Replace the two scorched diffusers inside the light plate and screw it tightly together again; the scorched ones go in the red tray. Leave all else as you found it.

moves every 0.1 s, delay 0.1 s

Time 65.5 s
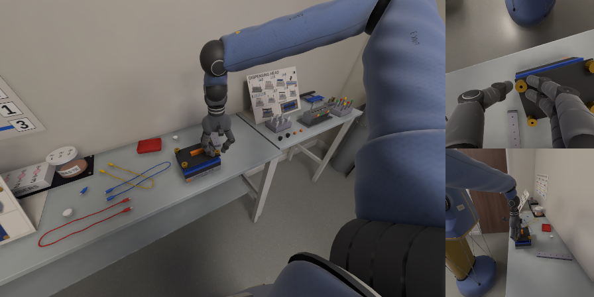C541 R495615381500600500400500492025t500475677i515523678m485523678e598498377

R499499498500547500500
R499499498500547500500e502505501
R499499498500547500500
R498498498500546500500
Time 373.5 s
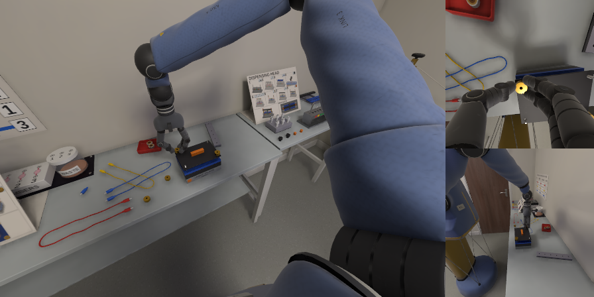C541 R449616385500600500597500524013t500481676i515515677m485519678e549487380

R499499499500548500500
R500499498500545500500e503512506
R500499498500543500500e501505502
R499500498500544500500
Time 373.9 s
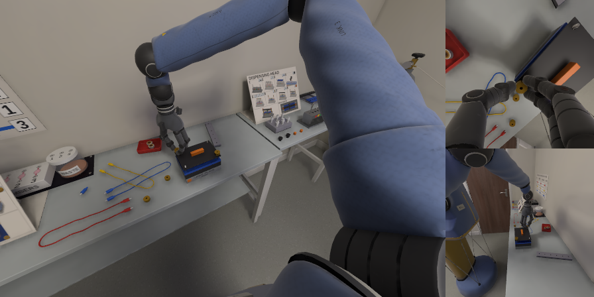C541 R449616385500600500588500453013t500482676i515515677m485519678e551492382

R499499498500546500500e502511505
R500499498500547500500
R499500498500548500500
R499499498500548500500e503513505
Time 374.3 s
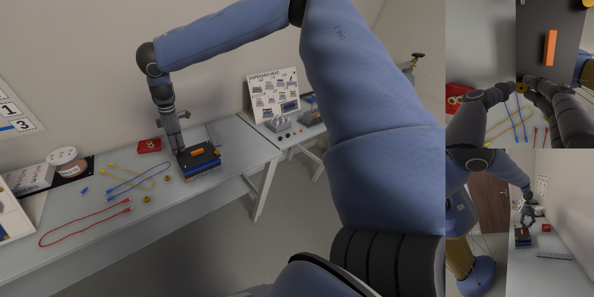C541 R450616385500600499537499407013t500482676i515515677m485518678e553495384

R499499498500547500500
R499499498500547500500
R499499498500546500500e502511505
R499500498501546500500
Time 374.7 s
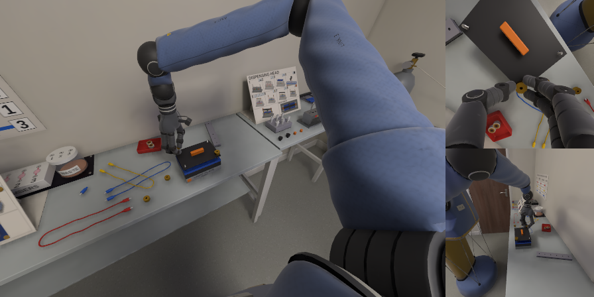C541 R450616385500600499465499406013t500481676i515515677m485518678e555500386

R499500498501546500500
R498499498500546500500e502512504
R498499498500546500500
R498499498500546500500e502509503
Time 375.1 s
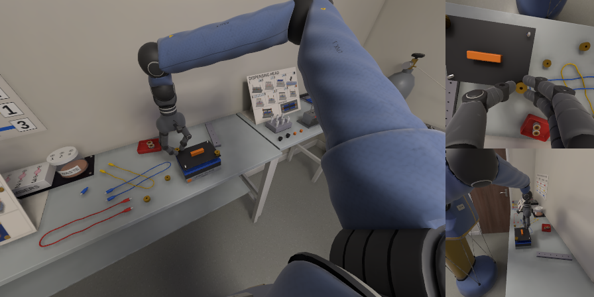C541 R451616385499600500412499452013t500481676i515515677m485518678e556505388

R499500498500546500500
R499500498500545500500
R498499498500543500500e500502501
R498499498500543500500e498488496
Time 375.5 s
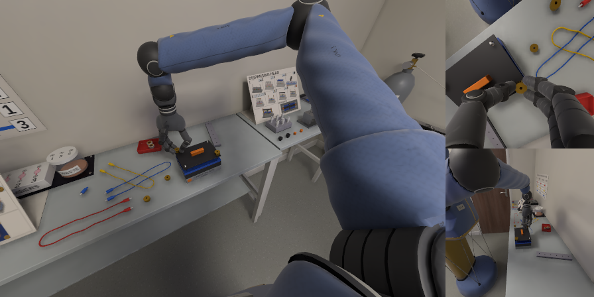C541 R451616384499600500402499520013t500481677i515515677m485518678e557509390

R498500498501545500500
R499499499501541500500t500507497i500498499m500494498e500504501
R499499499500523500500t500502499i500499500m500498499e500499500
Rt500499500i500501500m500501500e500493498
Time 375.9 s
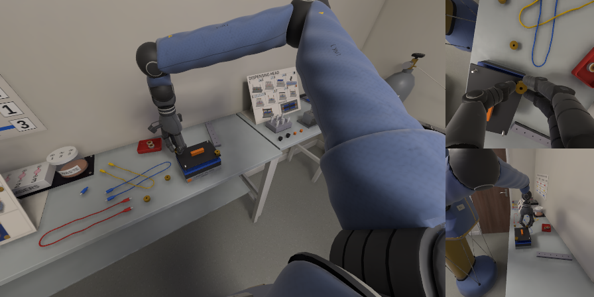C541 R450616384500600500435499576013t500481677i515515677m485518678e556506389

R500498499500499500500t500498500i500502500m500502500e500489496
R500497499500493500500t500497500i500504500m500503500e500488495
R500497499500476500500t500496500i500505500m500504500
R501497500500460500500e501492497
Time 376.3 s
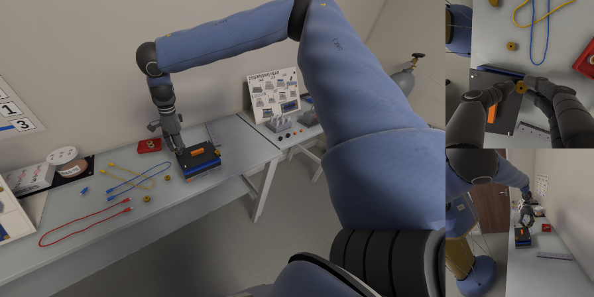C541 R450616384500600500436500577017t500479677i515517677m485520678e555501387

R501498500500454500500i500503500
R500498500500453500500i500502501e499491496
R499499500500453500500i500502501
R499498500500453500500e498491496
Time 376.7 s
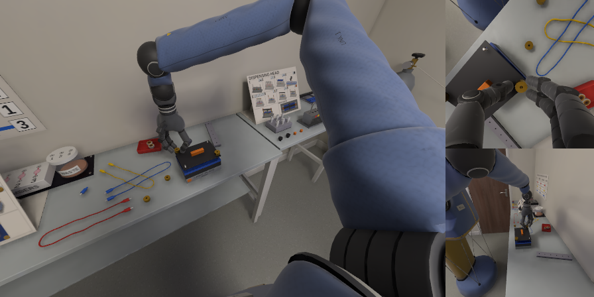C541 R451615384499600500402500521024t500476677i515521677m485523678e555497385

R499499499500454500500
R499498499500455500500i500501500e497490496
R499499500500456500500
R499498500500456500500e499500500
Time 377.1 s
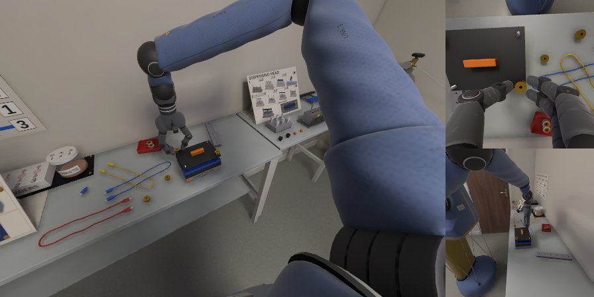C541 R451615385500600499412499452025t500476677i515522678m485524678e553492383

R499499500500455500500
R499499500500454500500
R498498499500454500500e494489495
R498498498500453500500
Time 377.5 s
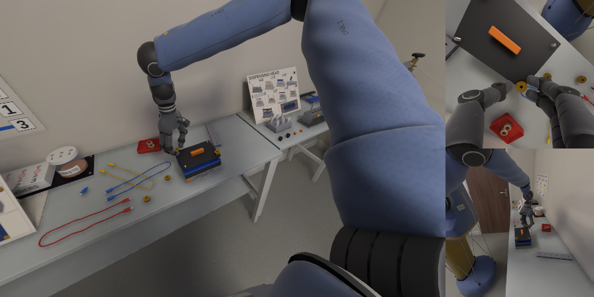C541 R450615385500600499464499407025t500476677i515523678m485524678e552491382

R499499498501453500500e494489494
R499499499501453500500
R498498499500453500500e494489494
R499498498500452500500
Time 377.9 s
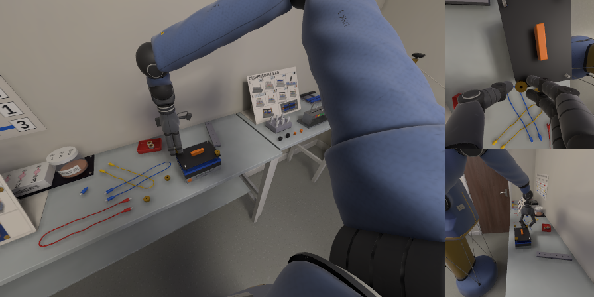C541 R450615385500600500535500406025t500476677i515523678m485524678e549485379

R498498498500452500500e493488493
R499499498500451500500
R498498497500451500500e493488492
R499499497500451500500
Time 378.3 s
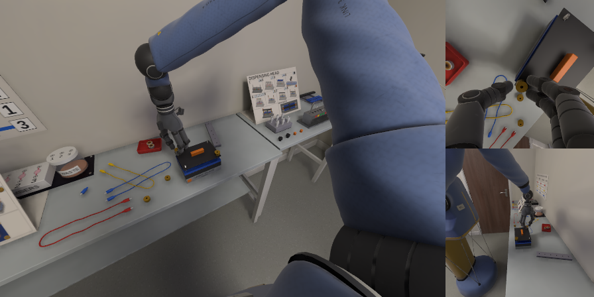C541 R449616385501600500589499455025t500476677i515523678m485524678e546479375

R500499498500451500500e493488491
R500498498500452500500
R500498497500452500500
R500498497500451500500e493488491
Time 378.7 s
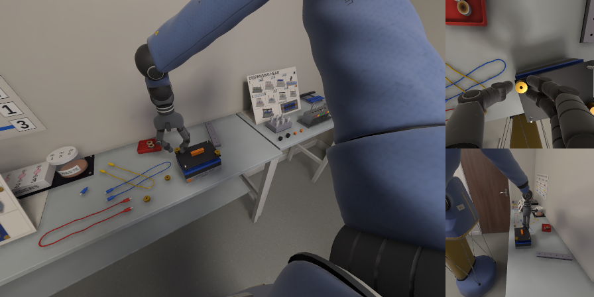C541 R449615385501600500596499528025t500476677i515523678m485524678e543472371

R500499498500451500500
R500498498500451500500e493488490
R501498498500451500500
R501499498500452500500
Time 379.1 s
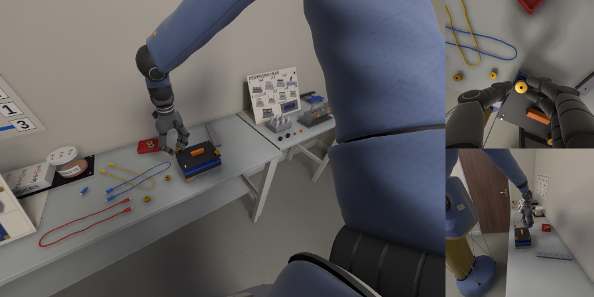C541 R450615384500600501550499587025t500476677i515523678m485524678e539466366

R501499499500452500500e491489490
R500499499500461500500
R500498499500480500500
hold
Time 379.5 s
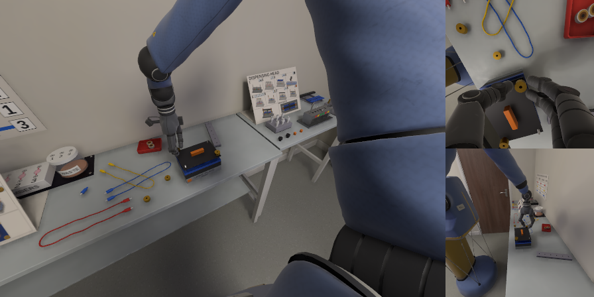C541 R450616384500600501483499599025t500476677i515523678m485524678e536461361

R500499499
hold
Rt500505500i500495500m500494500
R499500498500502500500e503508507
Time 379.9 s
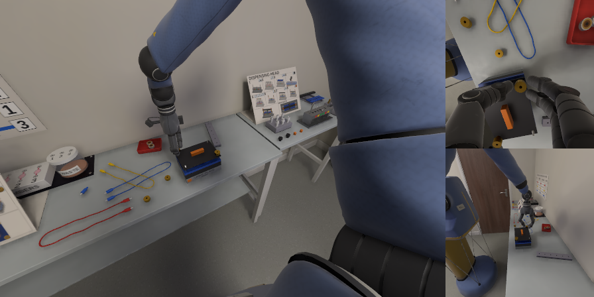C541 R450616384500600500478499598025t500476677i515523678m485524678e536461361

Rt500505500m500494500e505510509
R500500499500502500500t500505500i500495500m500498499
R499499499500503500500t500501500i500495500
Ri500499500
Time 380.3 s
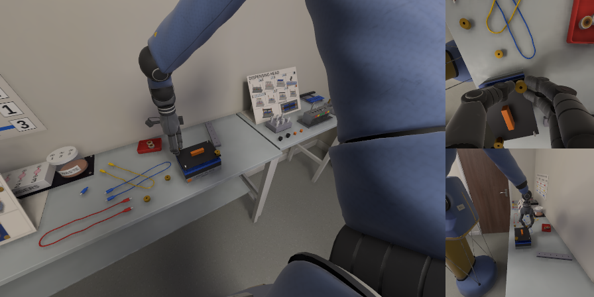C541 R450616384500600500481500598016t500480677i515518678m485519679e537462363

R499499499501511500500t500505498i500499499m500495499
R499499499501530500500t500508497i500497498m500493498
R499499499500544500500t500509497i500496498m500492498
R499499499500548500500t500509496i500495498e507515513
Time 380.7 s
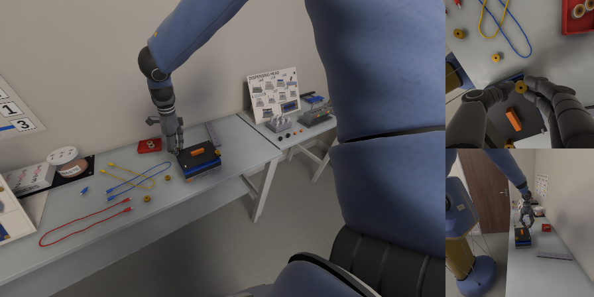C541 R450616384500600501504499600015t500480677i515517678m485518678e539464365

R499499499500549500500t500510496i500495498m500491497
R498499499500549500500i500494498
R499499500500548500500e505515511
R499499499500548500500
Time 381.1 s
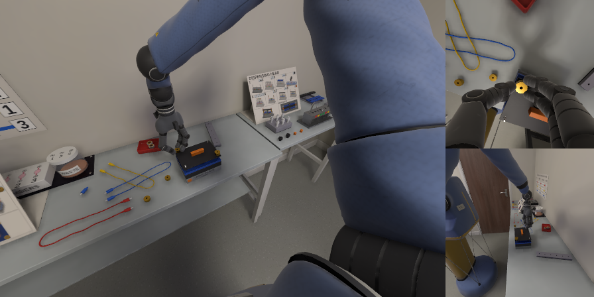C541 R450616384500600500571500570013t500481676i515516677m485518678e542471370

R499499499500549500500i500495498
R499499500500549500500e506515510
R499499499500548500500
R499499499501548500500
